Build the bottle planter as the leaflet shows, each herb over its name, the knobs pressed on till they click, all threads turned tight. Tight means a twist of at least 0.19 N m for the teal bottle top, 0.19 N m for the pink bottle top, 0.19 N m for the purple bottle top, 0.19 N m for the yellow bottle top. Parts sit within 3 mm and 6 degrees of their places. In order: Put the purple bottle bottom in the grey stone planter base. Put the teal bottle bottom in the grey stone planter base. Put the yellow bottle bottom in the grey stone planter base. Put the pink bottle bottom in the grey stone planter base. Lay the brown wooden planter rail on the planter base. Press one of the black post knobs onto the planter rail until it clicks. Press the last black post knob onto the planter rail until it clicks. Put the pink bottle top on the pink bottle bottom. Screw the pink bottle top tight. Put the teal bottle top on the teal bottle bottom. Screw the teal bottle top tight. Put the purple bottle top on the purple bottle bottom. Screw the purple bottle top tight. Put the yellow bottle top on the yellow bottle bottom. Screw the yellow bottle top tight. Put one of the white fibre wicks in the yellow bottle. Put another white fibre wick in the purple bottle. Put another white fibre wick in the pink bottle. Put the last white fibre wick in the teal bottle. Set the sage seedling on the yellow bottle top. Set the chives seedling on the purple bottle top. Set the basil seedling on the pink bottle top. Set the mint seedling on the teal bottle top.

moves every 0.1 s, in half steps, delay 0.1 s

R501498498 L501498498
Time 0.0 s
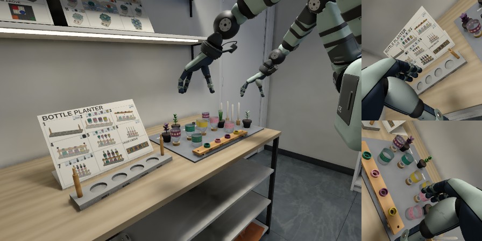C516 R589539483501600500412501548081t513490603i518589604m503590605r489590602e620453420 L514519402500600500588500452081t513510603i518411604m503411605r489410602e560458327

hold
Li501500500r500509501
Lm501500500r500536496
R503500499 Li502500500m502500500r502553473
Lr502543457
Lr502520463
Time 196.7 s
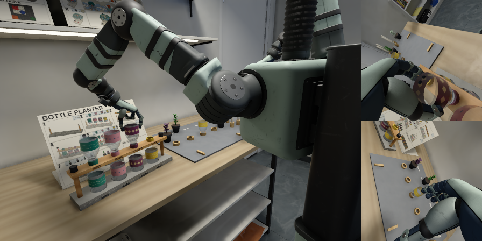C516 R593521475500600500404500528081t513490603i518589604m503590605r489590602e608447414 L450554422499600501415500448052t512493605i520428605m505429606r492469553e471470378

L501500498498418499500t500507500i500494500m500493500r500499501
L502498497500398500500t501505500i500493500m500492500r500498502
L502496497502394501500i500496500m500495500
L501496498501394503500m500499500r500498502
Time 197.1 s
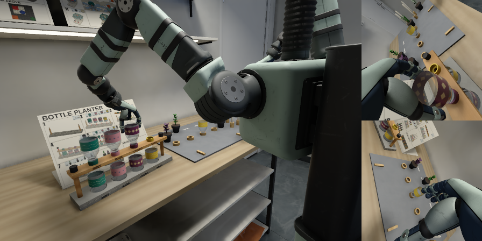C516 R593521474500600500404500528081t513490603i518589604m503590605r489590602e608447414 L450554422500600500460500408066t512500605i520422606m505421606r492468554e481460374

L502498501500394500500
L502498501502396501500
L502498501502396501500
L503498499502398501500e601490576
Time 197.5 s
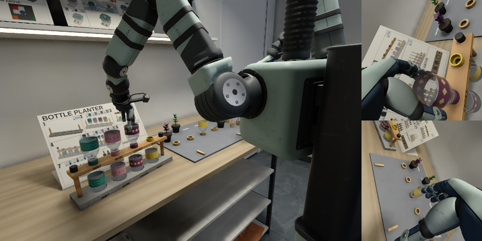C516 R593521475500600500404500528081t513490603i518589604m503590605r489590602e608447414 L450554422500600499528500404066t513500605i520421606m505421606r492467556e493454376

L503498499502398501500
L503498499500398500500
L503500499500398500500e586528566
L500500500502398501500e536518532
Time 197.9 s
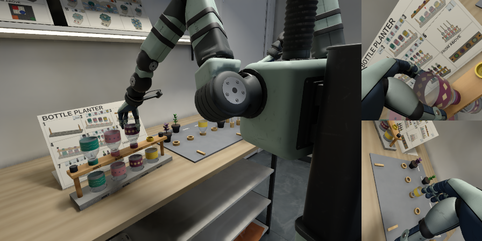C516 R593521475500600500404500528081t513490603i518589604m503590605r489590602e608447414 L450554421500600499587500450066t513500605i520421606m505421606r492466556e516454393

L499498497502394501500e498512518
L499498497503394499500e477516523
L501500498503392499500
L500500500502392501500
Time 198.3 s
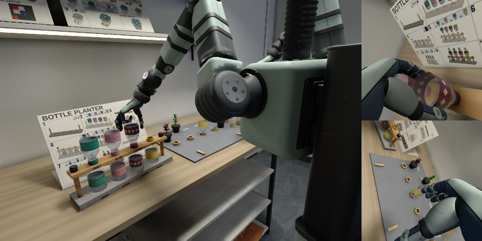C516 R594521475500600500404500528081t513490603i518589604m503590605r489590602e608447414 L450554421499600499597501524066t513500605i520421606m505421606r492466556e519457399

L500500500500394500500
L502500497500396500500m500500499
L501500496501398498500
L501500496501430498500
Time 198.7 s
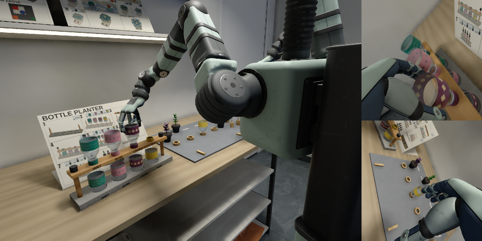C516 R594522475500600500404500528081t513490603i518589604m503590605r489590602e608447414 L450554422499600500542501591066t513500605i520421606m505422605r492466556e507467408

L501500496500472500500
hold
hold
hold
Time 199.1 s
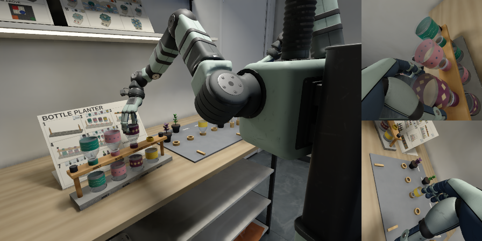C516 R593521475500600500404500528081t513490603i518589604m503590605r489590602e608447414 L450554422499600500521501598066t513500605i520421606m505422605r492466556e505469408

hold
L498498499t500498500i500501500m500503500
Lt500496500i500504500m500505500
Lt500496500m500505500
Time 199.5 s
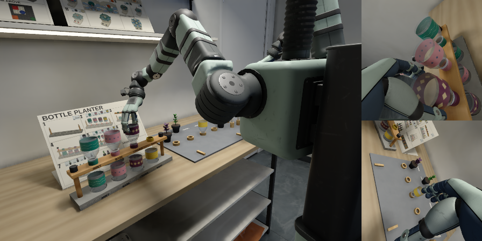C516 R593521475500600500404500528081t513490603i518589604m503590605r489590602e608447414 L450554422499600499521501598065t513500605i520422606m505423605r492466556e505469409

Lt500496500i500504500m500505500
L501498498t500496500i500504500m500505500
Lt500496500i500504500m500505500
Lt500496500i500504500m500505500
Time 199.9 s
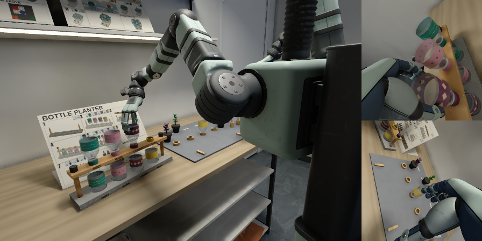C516 R593521475500600500404500528081t513490603i518589604m503590605r489590602e608447414 L450554422499600499521501598053t513494605i520427606m505429605r492466556e505469409

L501498498500506500500t500501500i500504500m500499500
L501498498500542500500i500504500m500499500
L501500498500582500500t499497500i500501500m500502500
L504498498500602500500t499489500i500502500m500505500r500500498
